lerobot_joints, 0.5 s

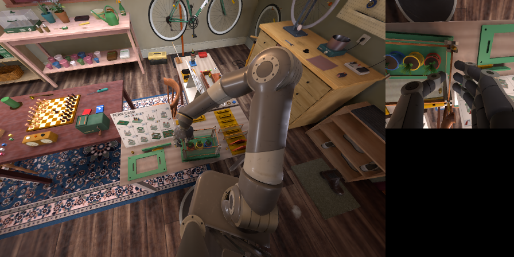R joints -6 43 46 123 -61 35 -35, 355 346 164, -4 11 -99, -42 90 12, 16, tips 0 -21 176, 30 18 178, 0 18 178, -30 18 178. Torso joints 892. Base. Head 16 58. Camera 6 176 946, 50 14 -85, 28 -96 0
{"j1.pos": -6.3, "j2.pos": 43.4, "j3.pos": 45.8, "j4.pos": 123.4, "j5.pos": -60.6, "j6.pos": 35.3, "j7.pos": -34.8, "grip.pos": 10, "thumb_x.pos": 0.0, "thumb_y.pos": -20.6, "thumb_z.pos": 175.9, "index_x.pos": 30.3, "index_y.pos": 18.5, "index_z.pos": 178.0, "middle_x.pos": 0.0, "middle_y.pos": 18.3, "middle_z.pos": 177.8, "ring_x.pos": -30.3, "ring_y.pos": 18.2, "ring_z.pos": 178.5, "t1.pos": 892.0, "forward.pos": 0.0, "left.pos": 0.0, "turn_left.pos": 0.0, "pan.pos": 16.1, "tilt.pos": 58.5}

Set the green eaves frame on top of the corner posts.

{"j1.pos": -11.8, "j2.pos": 38.2, "j3.pos": 48.0, "j4.pos": 122.4, "j5.pos": -54.2, "j6.pos": 39.9, "j7.pos": -23.5, "grip.pos": 10, "thumb_x.pos": 0.0, "thumb_y.pos": -20.8, "thumb_z.pos": 175.9, "index_x.pos": 30.3, "index_y.pos": 18.0, "index_z.pos": 178.0, "middle_x.pos": 0.0, "middle_y.pos": 18.2, "middle_z.pos": 177.8, "ring_x.pos": -30.3, "ring_y.pos": 18.8, "ring_z.pos": 178.4, "t1.pos": 891.9, "forward.pos": 0.0, "left.pos": 0.0, "turn_left.pos": 0.0, "pan.pos": 16.0, "tilt.pos": 58.5}
